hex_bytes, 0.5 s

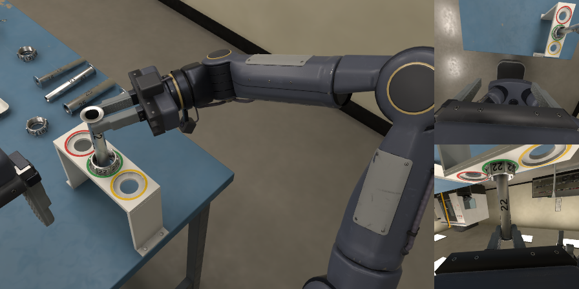R -154 468 412, -90 12 -42, 42 0 -91, 21. L -184 351 138, 0 100 0, 66 0 75, 110. Base. Camera 749, 6 78 62, 100 -8 0

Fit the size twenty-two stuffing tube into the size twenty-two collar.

B9E80386F800800800FFF800800800800800800000800800800
